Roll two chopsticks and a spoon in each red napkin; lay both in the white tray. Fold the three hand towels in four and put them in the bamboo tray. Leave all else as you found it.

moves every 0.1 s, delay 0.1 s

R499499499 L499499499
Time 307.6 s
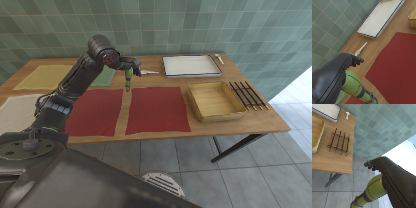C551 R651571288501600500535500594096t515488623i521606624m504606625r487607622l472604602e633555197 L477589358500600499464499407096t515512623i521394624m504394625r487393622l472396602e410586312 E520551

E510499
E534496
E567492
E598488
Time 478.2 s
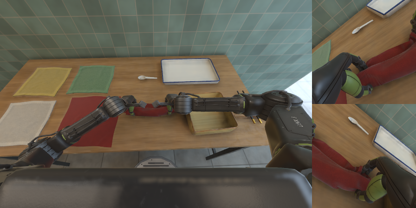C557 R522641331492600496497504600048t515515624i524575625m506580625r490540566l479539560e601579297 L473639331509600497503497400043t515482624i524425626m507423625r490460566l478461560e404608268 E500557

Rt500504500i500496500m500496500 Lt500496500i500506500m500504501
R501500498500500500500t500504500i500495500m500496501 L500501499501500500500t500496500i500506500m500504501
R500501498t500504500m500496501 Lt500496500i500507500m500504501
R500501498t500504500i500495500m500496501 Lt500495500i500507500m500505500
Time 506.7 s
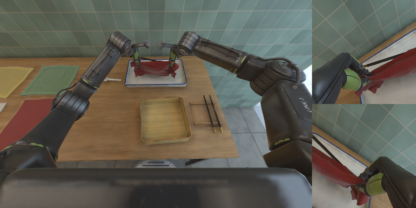C557 R528605385491599511499489599001t520530626i525549625m504544623r490543556l478542551e593560307 L478603387509599511501511401000t515462624i525451625m504452625r490457556l478458551e426588302 E500557

R500493470497500500500 L501493471497500500500
R500495471 L501494471497500499500
R500495472497499500500e510495495 L500495471497500499500
R500496472497499500500e510494495 L500496471497500500500
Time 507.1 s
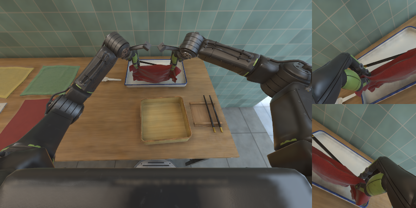C557 R528603372491599508499492600001t520530626i525549625m504545623r490543556l478542551e598558304 L479600375509599507501507400000t515462624i525451625m504452625r490457556l478458551e422590299 E500557

R501496472498500500500 L501496471497500500500
R501497472498500500500 L501496472
R501496473497500500500 L500497473498500500500
R500497474 L500498474497500500500
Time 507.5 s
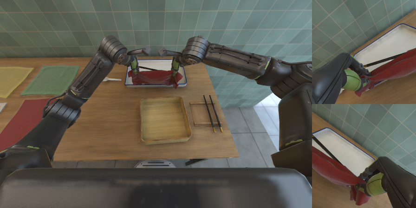C557 R528601362491600505499495600001t520531626i525549625m504545623r490543556l478542551e602558302 L479599364509599505501505400000t515462624i525451625m504452625r490457556l478458551e420592297 E500557

R500498475498500500500 L500497475497500500500
R500499477498500500500 L500498476
R500499480498500500500 L501499479498500500500
R500499487 L501499488
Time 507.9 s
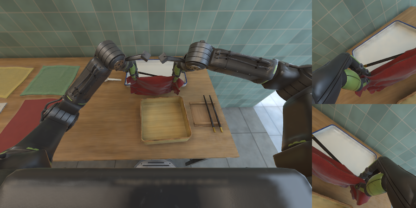C557 R528601351491600502499498600001t520531626i525549625m504545623r490543556l478542551e605558300 L479599353509600502501501400000t515462624i525451625m504452625r490457556l478458551e418594295 E500557

L500499496
hold
hold
hold
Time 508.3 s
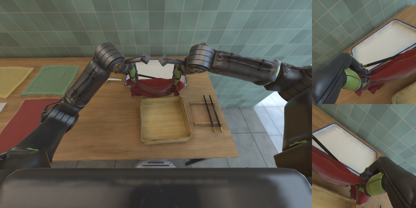C557 R528601348491600500499500600001t520531626i525549625m504545623r490543556l478542551e605558300 L479599350509600500501500400000t515462624i525451625m504452625r490457556l478458551e417594295 E500557

hold
L500498498
hold
hold
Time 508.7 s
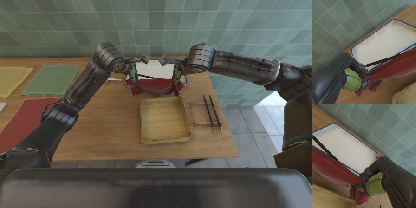C557 R528601348491600500499500600001t520531626i525549625m504545623r490543556l478542551e605558300 L479599350509600500501500400000t515462624i525451625m504452625r490457556l478458551e418594295 E500557

hold
hold
hold
hold
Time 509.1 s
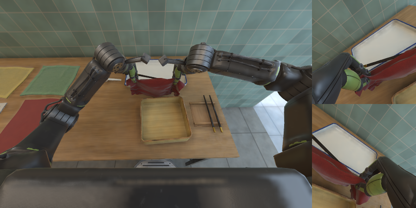C557 R528601348491600500499500600001t520531626i525549625m504545623r490543556l478542551e605558300 L479599350509600500501500400000t515462624i525451625m504452625r490457556l478458551e418594295 E500557

hold
hold
hold
hold
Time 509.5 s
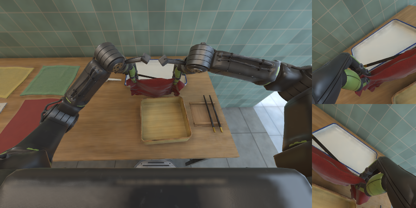C557 R528601348491600500499500600001t520531626i525549625m504545623r490543556l478542551e605558300 L479599350509600500501500400000t515462624i525451625m504452625r490457556l478458551e418594295 E500557

hold
hold
hold
hold
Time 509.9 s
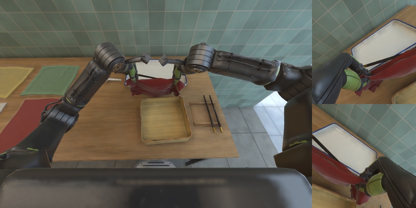C557 R528601348491600500499500600001t520531626i525549625m504545623r490543556l478542551e605558300 L479599350509600500501500400000t515462624i525451625m504452625r490457556l478458551e418594295 E500557

hold
hold
hold
hold
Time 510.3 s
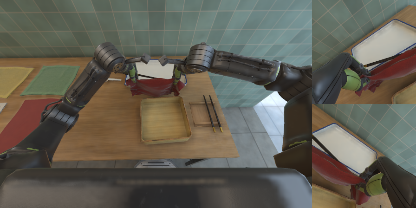C557 R528601348491600500499500600001t520531626i525549625m504545623r490543556l478542551e605558300 L479599350509600500501500400000t515462624i525451625m504452625r490457556l478458551e418594295 E500557

hold
hold
hold
hold
hold
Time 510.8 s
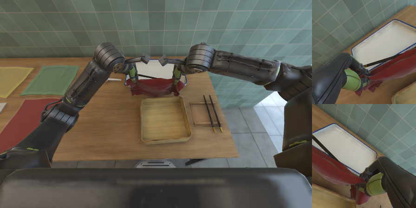C557 R528601348491600500499500600001t520531626i525549625m504545623r490543556l478542551e605558300 L479599350509600500501500400000t515462624i525451625m504452625r490457556l478458551e418594295 E500557

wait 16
R500497499 L499498499e497496500
R500492499e500490500 L499492499e497490500
R500484499e500482500 L500484499e499484500
R500478499e500479500 L500478499e500480500
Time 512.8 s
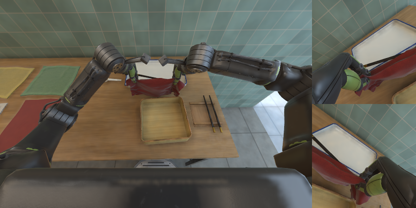C557 R528601348491600500499500600001t520531626i525549625m504545623r490543556l478542551e605557300 L478599350509600500501500400000t515462624i525451625m504452625r490457556l478458551e417594295 E500557

R500479499e499480500 L500478499e500479500
R500484499e499484500 L500483499e500484499
R500492499 Le499493499
hold
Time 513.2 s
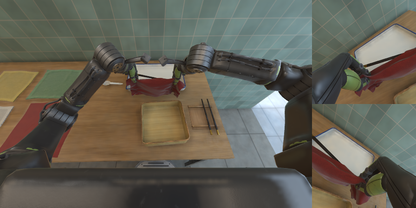C557 R528601348491600500499500600001t520531626i525549625m504545623r490543556l478542551e605557300 L479599350509600500501500400000t515462624i525451625m504452625r490457556l478458551e417594295 E500557

R500499498
hold
hold
hold
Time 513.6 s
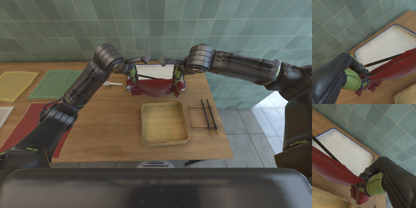C557 R528601348491600500499500600001t520531626i525549625m504545623r490543556l478542551e605557300 L479599350509600500501500400000t515462624i525451625m504452625r490457556l478458551e417594294 E500557

B500501500
B499507500
L499498499 B497517500
B496529499
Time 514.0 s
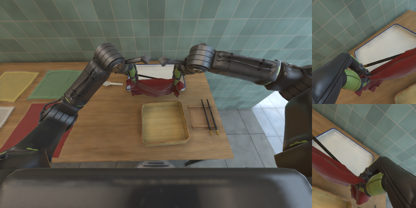C557 R528601348491600500499500600001t520531626i525549625m504545623r490543556l478542551e604557299 L478599350508600500501500400000t515462624i525451625m504452625r490457556l478458551e416594294 E500557

B495539499
B493548500
B492554500
B491558500
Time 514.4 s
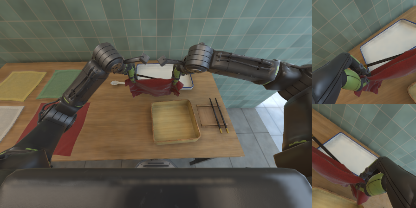C557 R527601347491600500499500600001t520531626i525549625m504545623r490543556l478542551e601557299 L478599350509600500501500400000t515462624i525451625m504452625r490457556l478458551e412594294 E500557

B491559499
B491558499
B492555499
B493550500
